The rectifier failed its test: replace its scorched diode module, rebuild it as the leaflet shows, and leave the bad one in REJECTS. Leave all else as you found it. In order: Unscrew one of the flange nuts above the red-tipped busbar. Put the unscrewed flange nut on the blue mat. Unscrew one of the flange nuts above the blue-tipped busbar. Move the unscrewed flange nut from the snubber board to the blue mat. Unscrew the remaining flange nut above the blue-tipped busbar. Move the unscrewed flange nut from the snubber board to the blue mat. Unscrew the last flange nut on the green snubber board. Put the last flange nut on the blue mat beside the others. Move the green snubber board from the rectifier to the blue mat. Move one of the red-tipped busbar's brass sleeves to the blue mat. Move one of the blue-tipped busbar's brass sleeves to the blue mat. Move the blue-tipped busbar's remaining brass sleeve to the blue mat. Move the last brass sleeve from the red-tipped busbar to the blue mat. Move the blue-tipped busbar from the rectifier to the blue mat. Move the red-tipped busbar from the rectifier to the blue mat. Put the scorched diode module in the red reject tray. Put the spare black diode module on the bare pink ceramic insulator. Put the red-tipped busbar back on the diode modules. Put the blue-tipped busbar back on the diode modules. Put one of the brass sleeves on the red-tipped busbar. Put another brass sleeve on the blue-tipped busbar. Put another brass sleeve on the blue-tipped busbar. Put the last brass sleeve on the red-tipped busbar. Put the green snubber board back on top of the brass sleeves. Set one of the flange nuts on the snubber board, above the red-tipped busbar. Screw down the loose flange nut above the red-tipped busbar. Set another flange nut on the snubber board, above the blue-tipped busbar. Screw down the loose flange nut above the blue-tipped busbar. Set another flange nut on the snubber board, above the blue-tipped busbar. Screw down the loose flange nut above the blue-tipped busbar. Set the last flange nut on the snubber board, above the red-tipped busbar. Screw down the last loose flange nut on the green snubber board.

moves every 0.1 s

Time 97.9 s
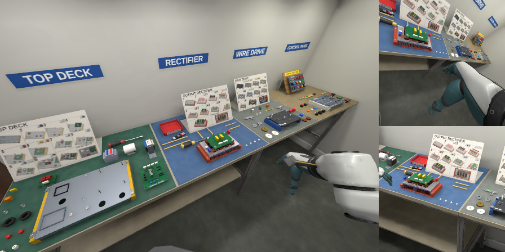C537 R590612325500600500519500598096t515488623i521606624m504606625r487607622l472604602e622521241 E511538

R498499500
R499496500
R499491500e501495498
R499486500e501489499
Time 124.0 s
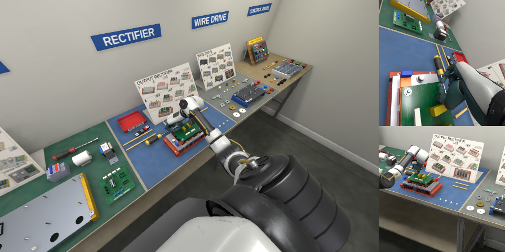C547 R478654381492600500400492496001t517534607i519556608m507545563r490542556l478542551e543617315 E461548

hold
Rt502508496i501492496
Rt500502499i500498499
Rt500498500i500502500
Rt500496500i500504500
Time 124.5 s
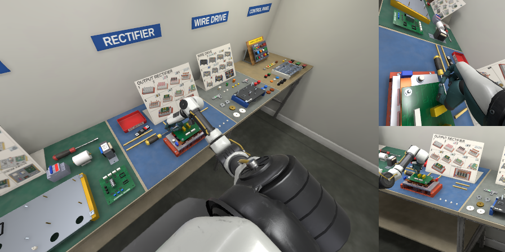C547 R478654381492600500400492496003t516533607i519557608m507545563r490542556l478542551e543617315 E461548

Ri500504500
hold
R501499500500506500500t500497500
R502498500500526500500
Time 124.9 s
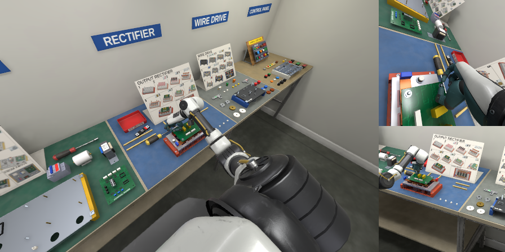C547 R479654381492600500400492503007t517531606i519561608m507545563r490542556l478542551e543617315 E461548

R502497499500544500500t500497501
R501496497501550501500
R500496497501549501500
R499497498501548500500t500502500i499502500m500499505r501498503l501498502
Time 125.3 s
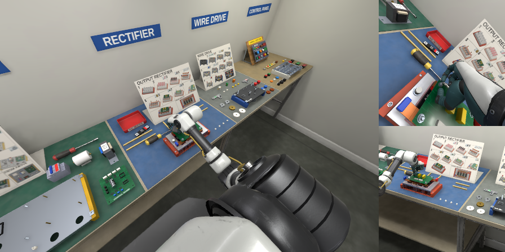C547 R479653381494600505426492566009t517529607i519561608m507545563r490542556l478542551e543626301 E461548

R499498499501548500500m500498507r500498506l501498505
R499498499501548500500m500498507r500499505l500499504
R500499498501550499500m500500506r500500503l500499503
R500499498501552499500r500500502
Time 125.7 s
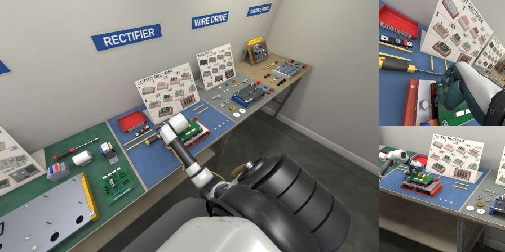C547 R480654381499600508486492599007t517531607i518563608m507543572r490540562l478539556e526631288 E461548

R499500497501555499500m500501503r500500502l500500502
R498500498501552499500r500500502l500500502
R498499498501533499500t501500500r500500502
Rr500500502l501500502
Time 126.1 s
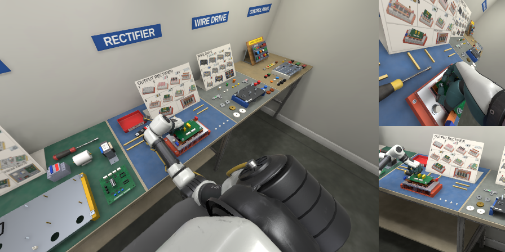C547 R481654381504600508542491590007t517532606i518563608m507544574r490540564l478539558e510627288 E461548

Rr500500502
hold
Rt500505501i500495500l500500501
hold
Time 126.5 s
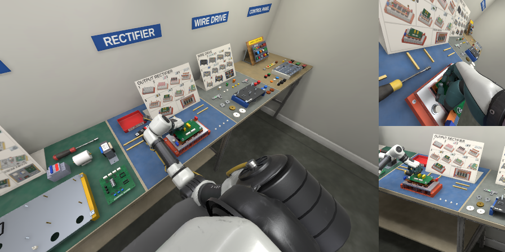C547 R480654381504600508542491590004t517533606i518560608m507544574r490540566l479539559e509627288 E461548

Rt500504500i500495500
Rt500498500i500495500
Rt500498499i500499499
Rt501504497i501496497m500500499r500500499l500500499
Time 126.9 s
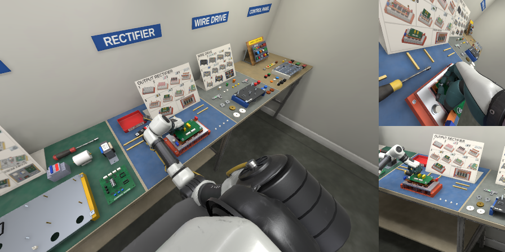C547 R481654381504600508542491590003t517533606i519557608m507544574r490540566l479539560e509627288 E461548

Rt501510495i502492495m500500497r500500497l500500497
Rt502513494i502490494l501500497
R499499500500495500500m500500497r500500497
R499499500500476500500t502513494i502489494m500500497r500500497l501501498
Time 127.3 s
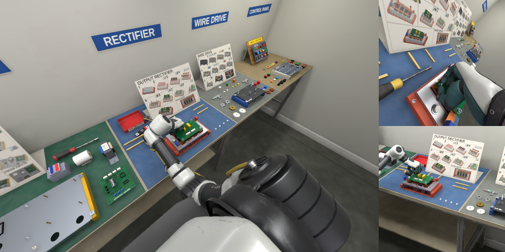C547 R480654381504600508537492593001t517534606i519556607m507544570r490540562l479539556e509627288 E461548

R500500501500456500500m500500497l500500498
R500500501500447500500m500500497r500500497l500500498
R499500501500447500500m500500497l500500498
R498500501500448500500m500500497r500501497l500501498
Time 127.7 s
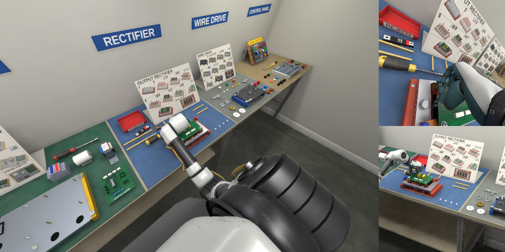C547 R480654382498600508466492594001t517534606i520556607m507544566r490540559l479540554e526631289 E461548

R498500500500451500500
R498500500500452501500m500500497r500501498l500501498
R498500499500452501500
R498500499499451500500
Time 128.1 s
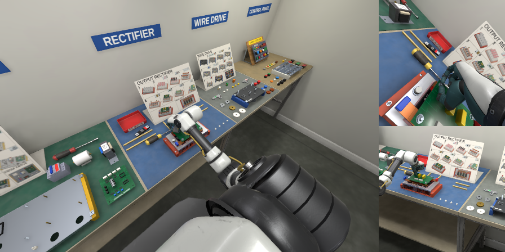C547 R479654382493600505414492550000t516535606i520556607m507544563r490541557l478541552e543626301 E461548

R498500498499449500500m500501499r499501499l500501499
R498499498499450501500
R498499498500467501500
R499499498500486501500
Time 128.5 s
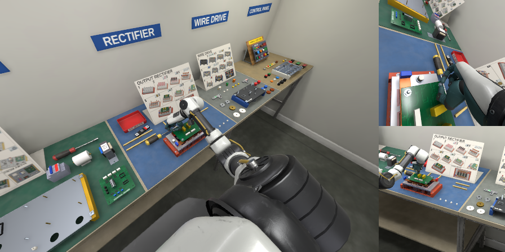C547 R478654381492600500400492497001t517534607i520556608m507545562r490542556l478542551e543617315 E461548

hold
hold
Rt502509495i501492495r500501500
Rt501503499i500497499
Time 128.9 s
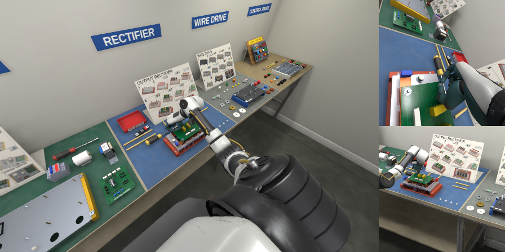C547 R478654381492600500400492496001t517534607i520556608m507545562r490542556l478542551e543617315 E461548

Rt500499500i500501500r500499500
Rt500497500i500503500r500499500
R500499498t500495501i500505500
hold
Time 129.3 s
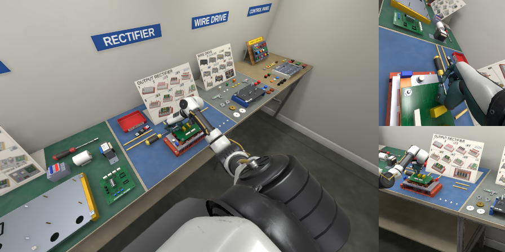C547 R478654381491600500400491496005t517532607i519560608m507545562r490542556l478542551e543617315 E461548

Rt501496500
hold
R502499499500504500500
R502498499500522500500t500497500
